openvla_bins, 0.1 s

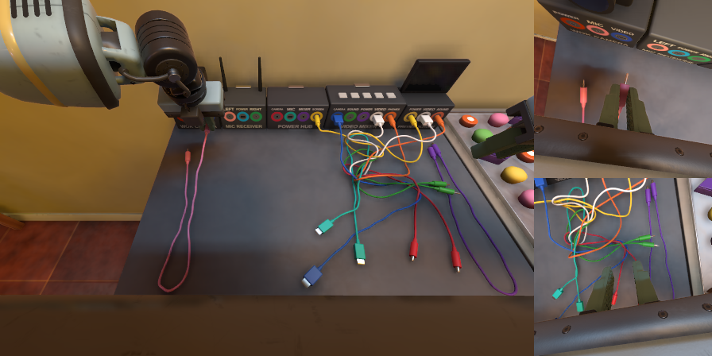R 346 -43 329, 0 25 97, 100 0 1, 27. L -139 -123 500, 0 25 97, 100 -2 1, 11. Base. Head 0 55. Camera 429, 0 -57 -82

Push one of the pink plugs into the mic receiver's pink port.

128 128 128 128 128 128 62 138 124 138 128 130 130 0 128 128 128 128 128
